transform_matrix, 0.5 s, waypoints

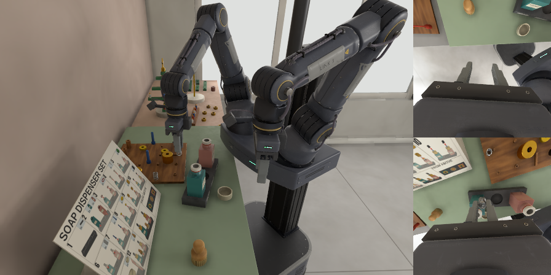R 451 -32 205, 0 0 -100, -69 -72 0, 18. L 382 293 281, 0 0 -100, -63 -78 0, 46. Base. Camera 768 644 672, -47 -73 -50, -84 54 0
right matrix: 0.722 -0.692 0.003 0.451 -0.692 -0.722 -0.002 -0.032 0.004 -0.001 -1.000 0.205; gripper: 0.018
left matrix: 0.778 -0.629 -0.001 0.382 -0.629 -0.778 -0.002 0.293 0.001 0.002 -1.000 0.281; gripper: 0.046
base: 0.000 0.000 0.000

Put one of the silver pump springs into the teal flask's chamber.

right matrix: 0.728 -0.686 0.003 0.420 -0.686 -0.728 -0.003 0.033 0.004 0.001 -1.000 0.191; gripper: 0.009
left matrix: 0.779 -0.627 0.000 0.382 -0.627 -0.779 -0.004 0.293 0.003 0.003 -1.000 0.281
